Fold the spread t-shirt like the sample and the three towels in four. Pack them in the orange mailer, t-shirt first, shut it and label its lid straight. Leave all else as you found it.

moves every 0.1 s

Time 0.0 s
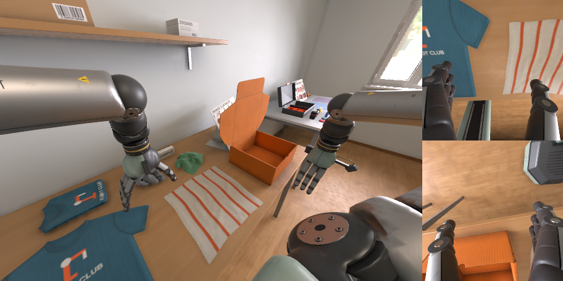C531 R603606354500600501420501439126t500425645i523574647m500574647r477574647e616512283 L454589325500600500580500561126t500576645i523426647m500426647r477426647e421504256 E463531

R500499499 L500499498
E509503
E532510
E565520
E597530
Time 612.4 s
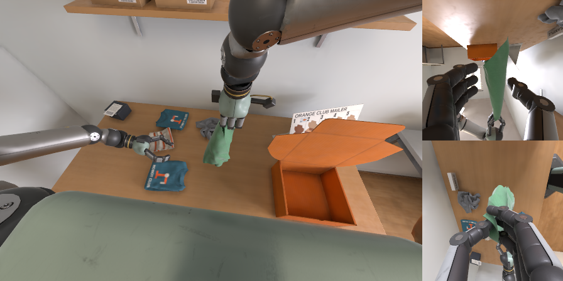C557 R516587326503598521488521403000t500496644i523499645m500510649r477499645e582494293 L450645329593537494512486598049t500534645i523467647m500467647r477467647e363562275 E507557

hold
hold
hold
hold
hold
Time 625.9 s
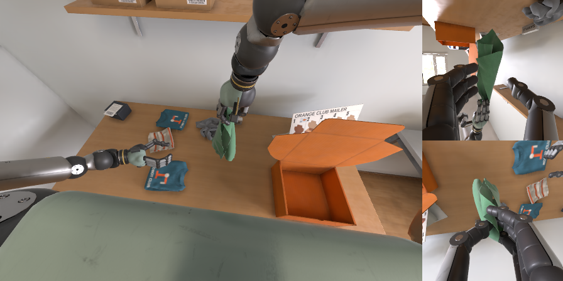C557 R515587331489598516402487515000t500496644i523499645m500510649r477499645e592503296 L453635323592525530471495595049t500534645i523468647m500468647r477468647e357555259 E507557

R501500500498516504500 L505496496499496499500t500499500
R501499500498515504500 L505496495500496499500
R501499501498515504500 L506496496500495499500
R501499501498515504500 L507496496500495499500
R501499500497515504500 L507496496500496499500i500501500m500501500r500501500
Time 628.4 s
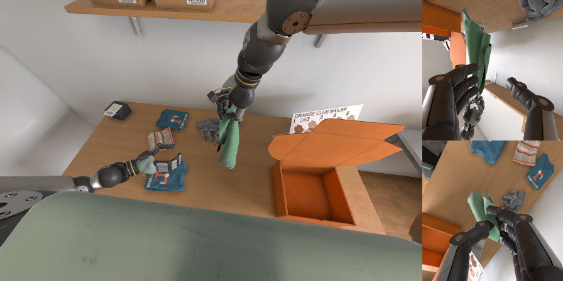C557 R515587334481597516450476583000t500496644i523499645m500510650r477499645e597507296 L463630319584521550449500586047t500533645i523469647m500468647r477468647e357557259 E507557

hold
hold
hold
hold
hold
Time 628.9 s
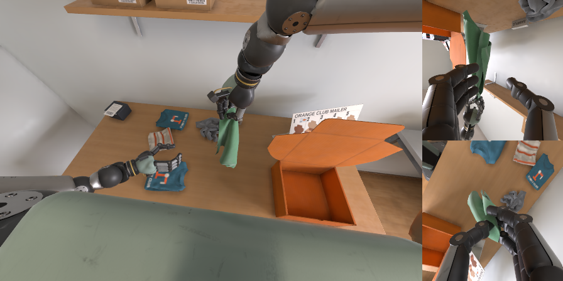C557 R515587334481597516450476583000t500496644i523499645m500510650r477499645e597507296 L463630319584521550449500586047t500533645i523469647m500468647r477468647e357557259 E507557

hold
hold
hold
hold
hold
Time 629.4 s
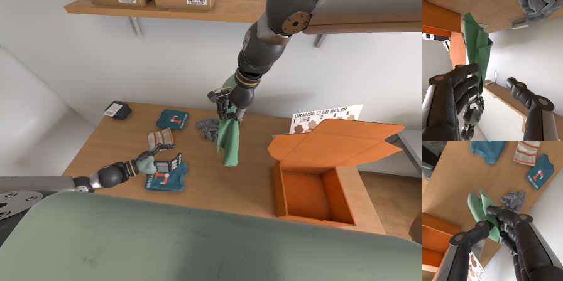C557 R515587334481597516450476583000t500496644i523499645m500510650r477499645e597507296 L463630319584521550449500586047t500533645i523469647m500468647r477468647e357557259 E507557

hold
hold
hold
hold
hold
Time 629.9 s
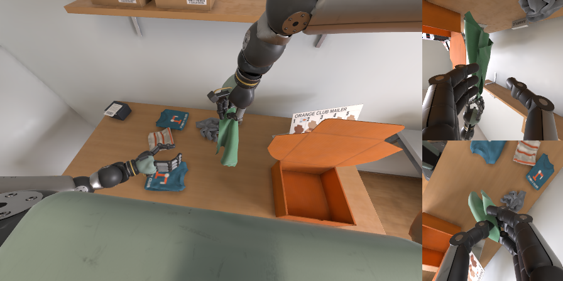C557 R515587334481597516450476583000t500496644i523499645m500510650r477499645e597507296 L463630319584521550449500586047t500533645i523469647m500468647r477468647e357557259 E507557

hold
hold
hold
hold
hold
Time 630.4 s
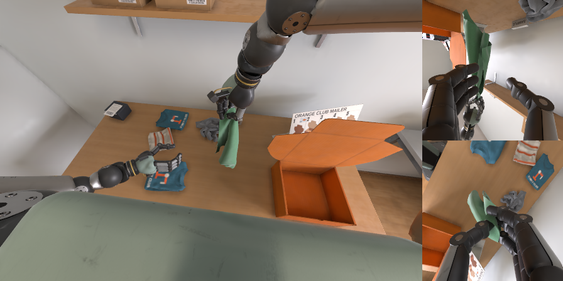C557 R515587334481597516450476583000t500496644i523499645m500510650r477499645e597507296 L463630319584521550449500586047t500533645i523469647m500468647r477468647e357557259 E507557

hold
hold
hold
hold
hold
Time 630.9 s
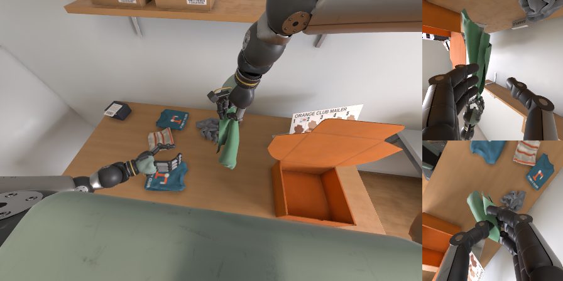C557 R515587334481597516450476583000t500496644i523499645m500510650r477499645e597507296 L463630319584521550449500586047t500533645i523469647m500468647r477468647e357557259 E507557

hold
hold
hold
hold
hold
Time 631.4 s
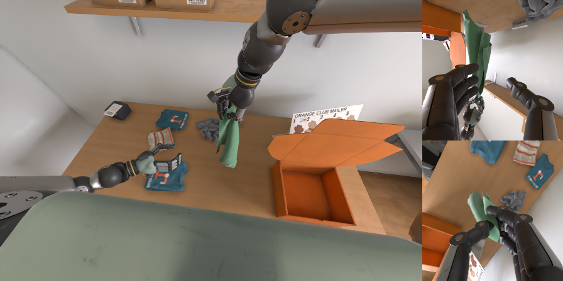C557 R515587334481597516450476583000t500496644i523499645m500510650r477499645e597507296 L463630319584521550449500586047t500533645i523469647m500468647r477468647e357557259 E507557

hold
hold
hold
hold
hold
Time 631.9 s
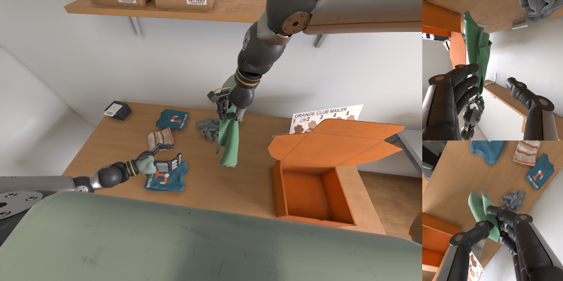C557 R515587334481597516450476583000t500496644i523499645m500510650r477499645e597507296 L463630319584521550449500586047t500533645i523469647m500468647r477468647e357557259 E507557

hold
hold
hold
hold
hold
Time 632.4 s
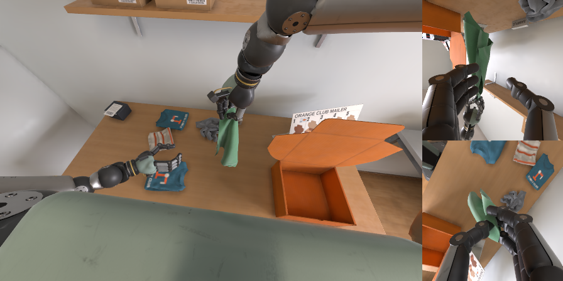C557 R515587334481597516450476583000t500496644i523499645m500510650r477499645e597507296 L463630319584521550449500586047t500533645i523469647m500468647r477468647e357557259 E507557

hold
hold
hold
hold
hold
